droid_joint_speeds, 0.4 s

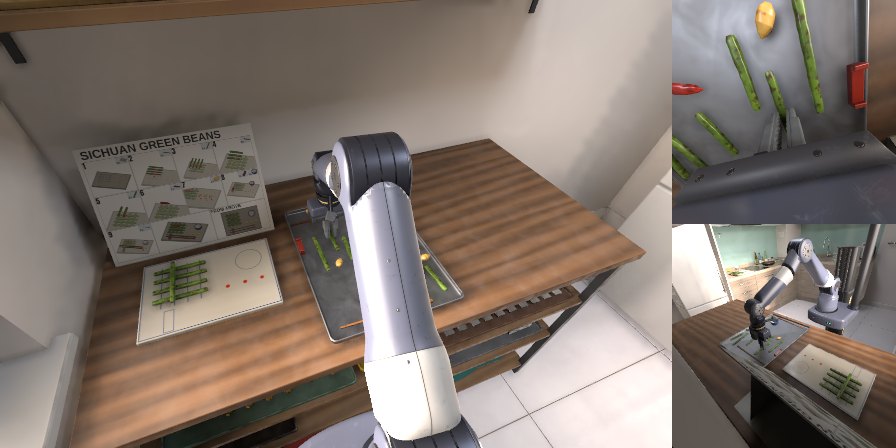R joints 5 57 59 0 64 -7, 634 -48 19, -1 -1 -100, -5 100 -1, 10. Torso joints 505. Base. Camera 20 129 674, 68 -21 -70, -30 -95 0

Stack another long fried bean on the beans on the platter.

[-0.01, -0.09, -0.02, 0.00, 0.11, 0.01, 0.93, 0.000, 0.000, 0.000, 0.000]
